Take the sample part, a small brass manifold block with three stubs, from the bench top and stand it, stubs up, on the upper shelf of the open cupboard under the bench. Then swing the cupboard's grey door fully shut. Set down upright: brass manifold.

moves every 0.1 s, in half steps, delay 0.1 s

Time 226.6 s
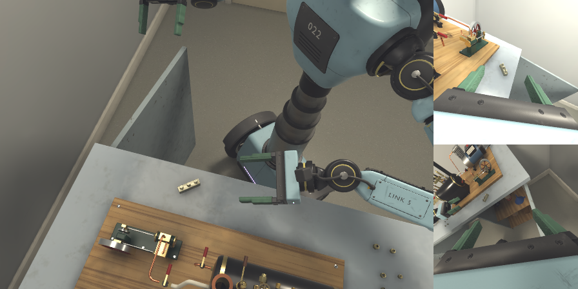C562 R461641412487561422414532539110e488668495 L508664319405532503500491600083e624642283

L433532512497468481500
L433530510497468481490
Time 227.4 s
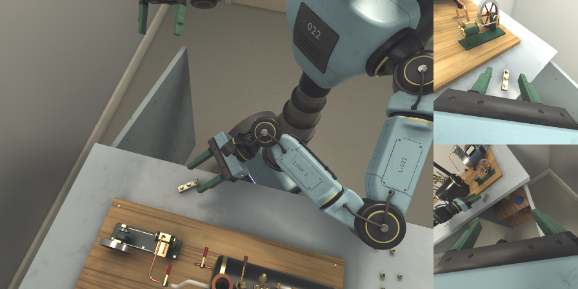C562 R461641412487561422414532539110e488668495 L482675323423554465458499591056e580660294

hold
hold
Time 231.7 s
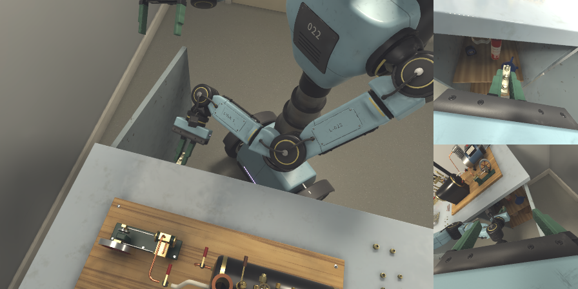C562 R461641412487561422414532539110e488668495 L470711352462556426411500546015e549676344

hold
R500508500 L500508500
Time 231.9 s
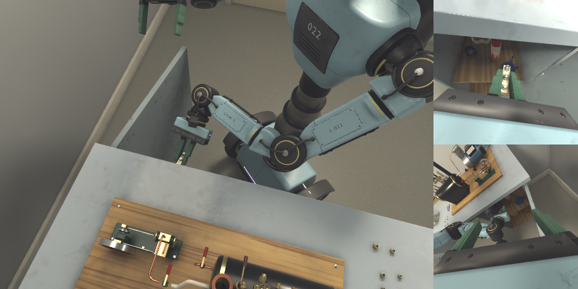C562 R461641412487561422414532539110e488668495 L470712352462556426411500546015e549676344

R500520500e502520500 L500520500e500520502
R500534500e498536500 L500534500e500536502
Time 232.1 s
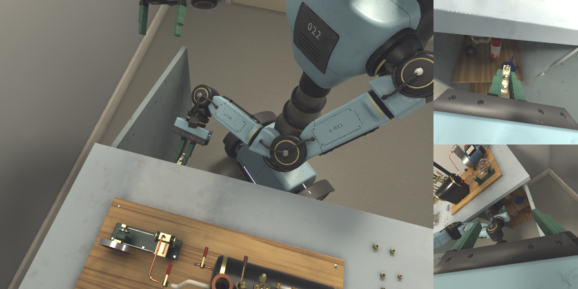C562 R461643412487561422414532539110e489670495 L470714352462556426411500546015e549678344

R500546500e502546500 L500546500e500544502
R500552500e508548503 L500550500e501542504
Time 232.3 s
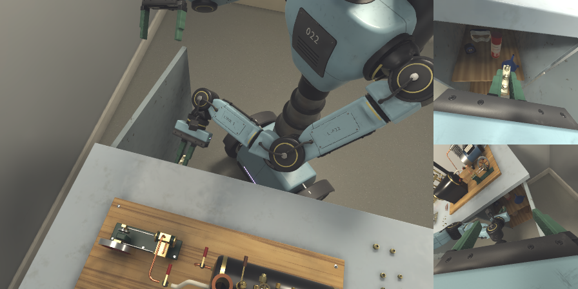C562 R461648412487561422414532539110e489675495 L470719352462556426411500546015e549683344

R500544500e504542503 L500544500e500540502
R500540500e500540500 L500540500e500540500
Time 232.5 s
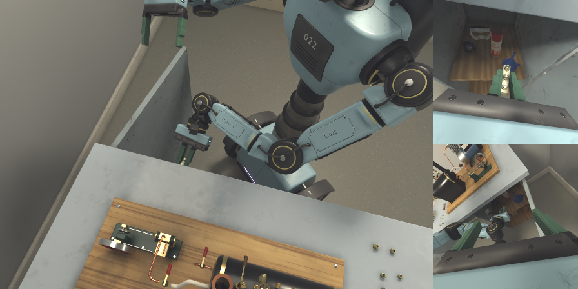C562 R461653412487561422414532539110e490679495 L470724352462556426411500546015e550687345

R500538500e498538500 L500536500e498540500
R500540500e500540500 L500540500e500540500
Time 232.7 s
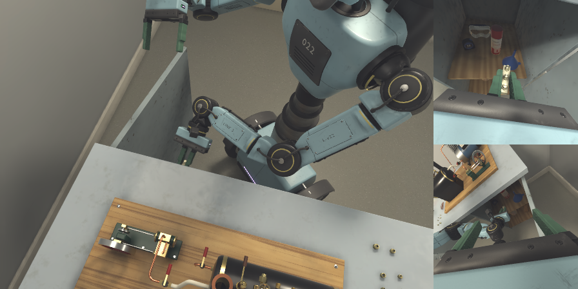C562 R461657412487561422414532539110e490684495 L470728352462556426411500546015e550692344

R500540500e500540500 L500538500e500540500
R500538500e498540500 L500538500e500540500
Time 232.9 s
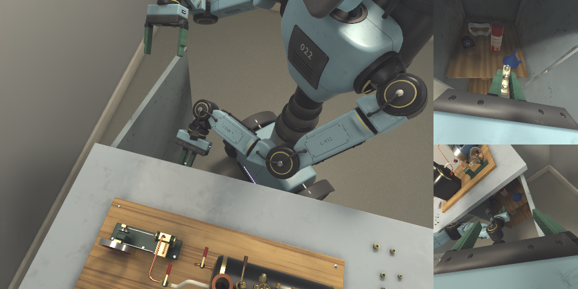C562 R461662412487561422414532539110e490688495 L470732352462556426411500546015e550696344

R500540500e500540500 L500538500e498540500
R500540500e500540500 L500538500e498540500
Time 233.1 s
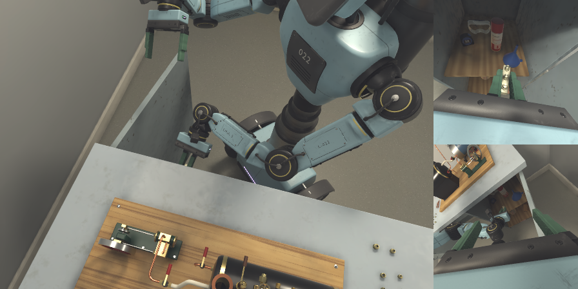C562 R461666412487561422414532539110e490692495 L470737352462556426411500546015e550700344

R500538500e498538500 L500538500e498540500
R500528500e492534497 L500530500e498538498
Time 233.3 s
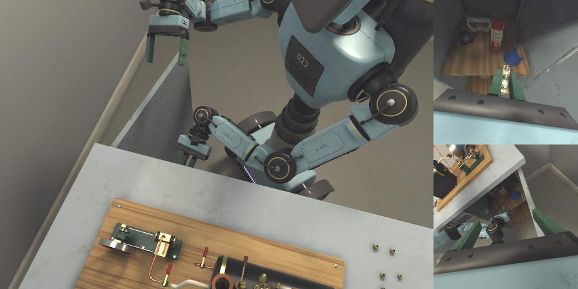C562 R461670412487561422414532539110e489697495 L470741352462556426411500546015e549705344

R500516500e492520497 L500514500e498524498
R500504500
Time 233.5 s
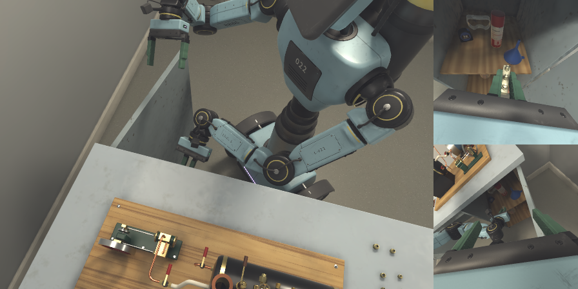C562 R461672412487561422414532539110e489699495 L470743352462556426411500546015e549708344

hold
hold
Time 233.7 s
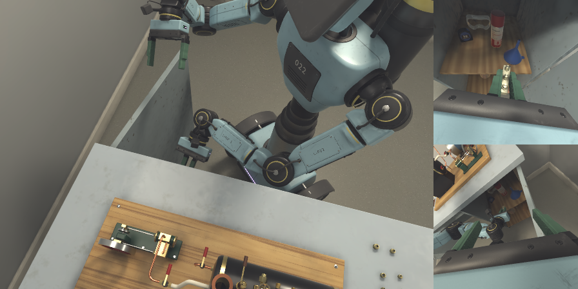C562 R461672412487561422414532539110e488699495 L470743351462556426411500546015e549708344

hold
L502504498
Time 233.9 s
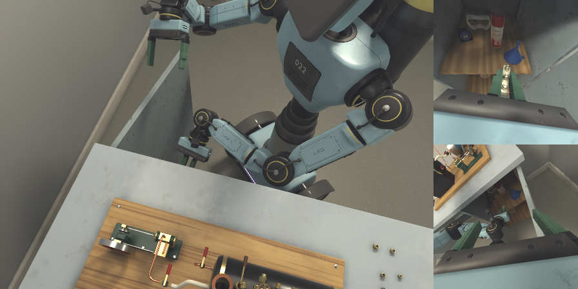C562 R461672412487561422414532539110e489699495 L470743352462556426411500546015e549708344

L512516480500496500500
L522530459500494500500
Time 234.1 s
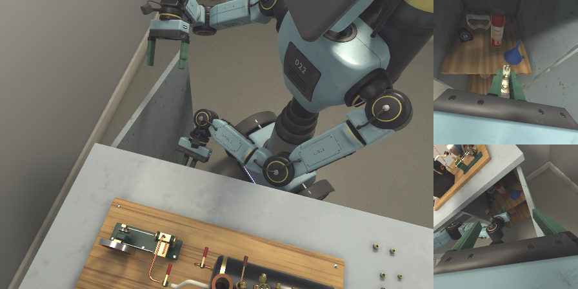C562 R461672412487561422414532539110e489699495 L471744350463556426411500545015e550708343

L534544439498492500500
L540554426498490500500
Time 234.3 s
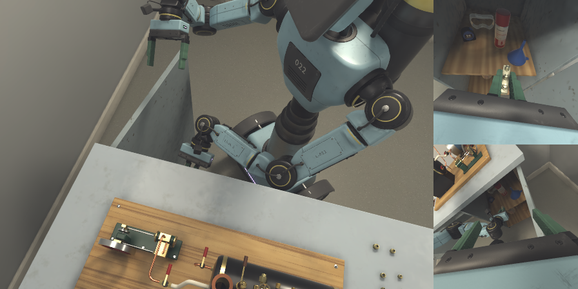C562 R461672412487561422414532539110e489699495 L474749344465556425410500543015e553710339

L543558421498488502500
L543558421500488502500
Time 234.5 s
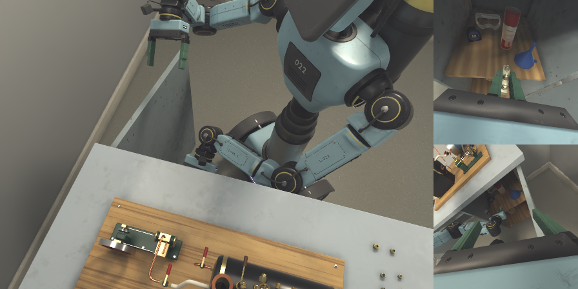C562 R461672412487561422414532539110e489699495 L479755335468555423408500539015e558713335

L543558421500488500500
L544558419498488500500
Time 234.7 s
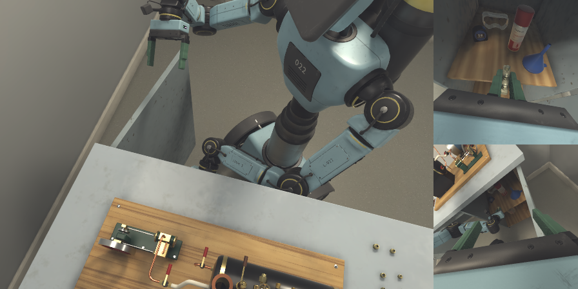C562 R461672412487561422414532539110e489699495 L483761326471555422406500534015e562714331

L543558421498488500500
L542558424500488500500
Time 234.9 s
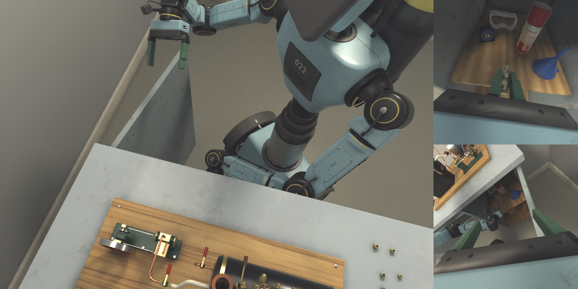C562 R461672412487561422414532539110e489699495 L488768318475554420405500530015e566716328

L534556429500490500500
L526558438500494500500
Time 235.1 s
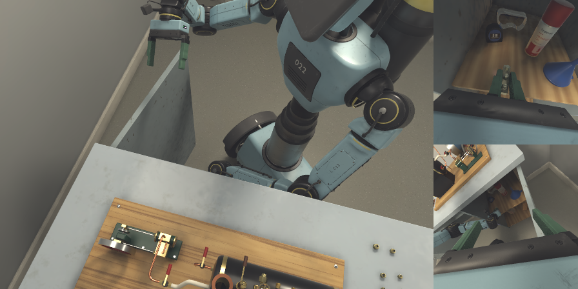C562 R461672412487561422414532539110e489699495 L492774310478554419404500526015e569717327

L513558450500496502500
L505556460
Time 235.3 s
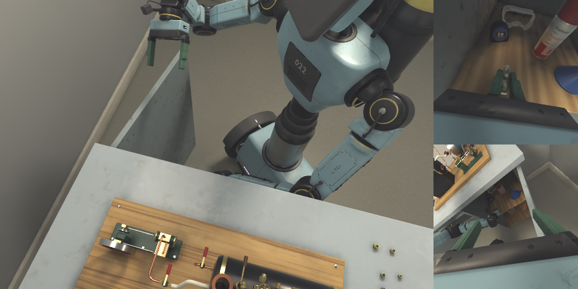C562 R461672412487561422414532539110e489699495 L494781304479554418403500525015e569717327

L499548471500498500500
L497536481
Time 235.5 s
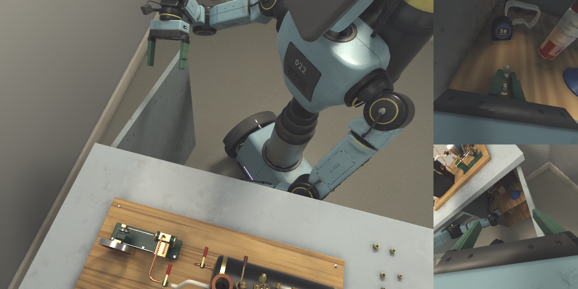C562 R461672412487561422414532539110e489699495 L494787301480554418403500524015e567718330

L498520491
hold
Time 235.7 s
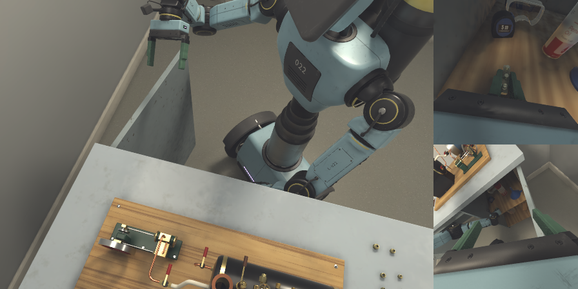C562 R461672412487561422414532539110e489699495 L494789299480554418403500524015e566717332

hold
hold
hold
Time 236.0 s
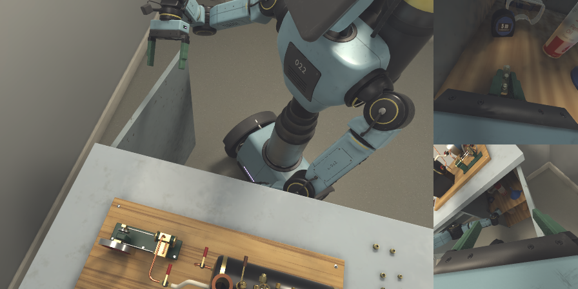C562 R461672412487561422414532539110e489699495 L494789299480554418403500524015e566718332

hold
hold
L498500502
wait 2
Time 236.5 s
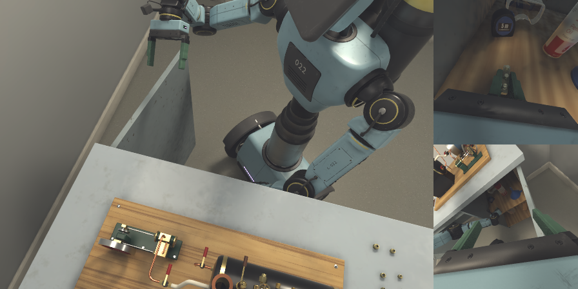C562 R461672412487561422414532539110e489699495 L493789300480554418403500524015e566717332

L500498500
hold
L500502500
L500506500
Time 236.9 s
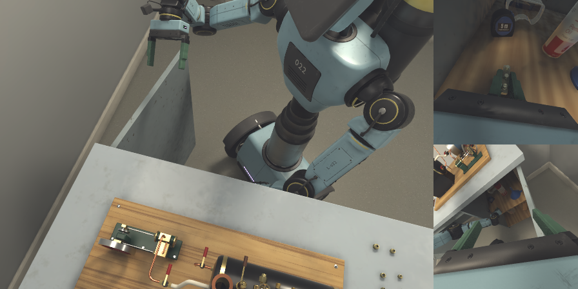C562 R461672412487561422414532539110e489699495 L493789300480554418403500524015e566717332

L500510500
L500512500
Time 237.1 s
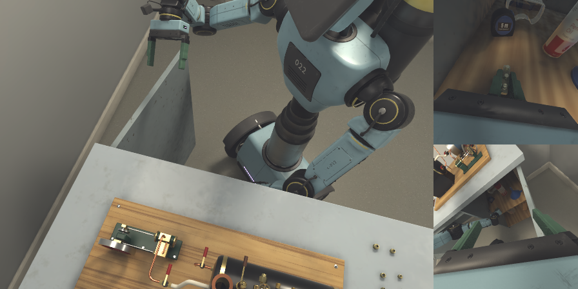C562 R461672412487561422414532539110e489699495 L493790300480554418403500524015e565718334

L502512500
L500500500
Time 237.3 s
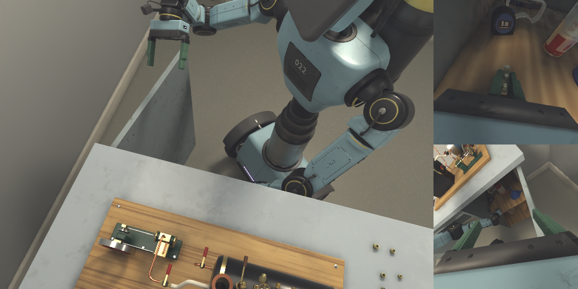C562 R461672412487561422414532539110e489699495 L493791300480554418403500524015e565717334

hold
hold
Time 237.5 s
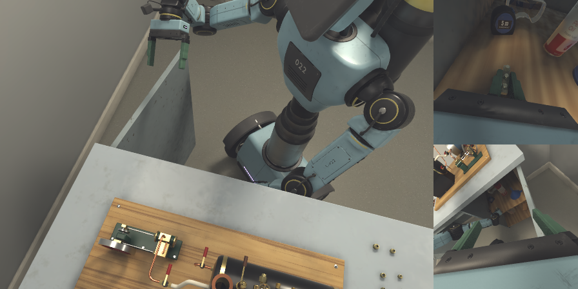C562 R461672412487561422414532539110e489699495 L493791300480554418403500524015e565718334

hold
hold
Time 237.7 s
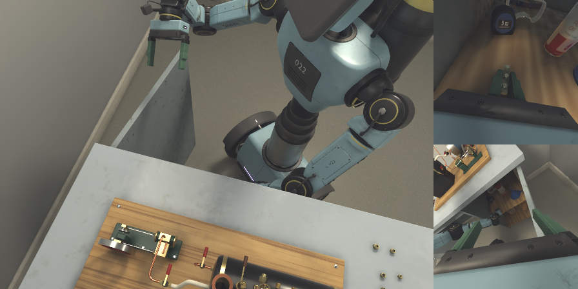C562 R461672412487561422414532539110e489699495 L493791300480554418403500524015e565718334

hold
L500500500500500500525
hold
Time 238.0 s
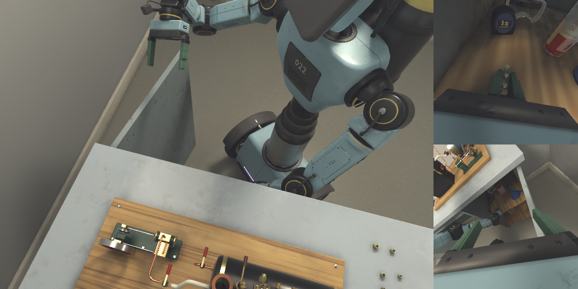C562 R461672412487561422414532539110e489699495 L493791300480554418403500524017e565718334

hold
hold
